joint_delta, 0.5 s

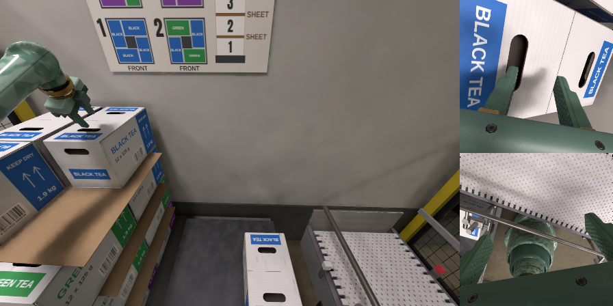R joints 55 124 -33 129 -95 106 -156, 272 -449 795, 0 1 -100, -65 -76 -1, 110. L joints 93 71 -52 73 94 -109 -42, 559 634 832, 45 33 -83, 82 23 53, 44. Torso joints 273. Base. Head 17 33. Camera 179 26 1047, 80 25 -55, 29 -96 0

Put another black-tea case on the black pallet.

R499500500500500500500500 L489495500486484526483500 B500500500 E499499
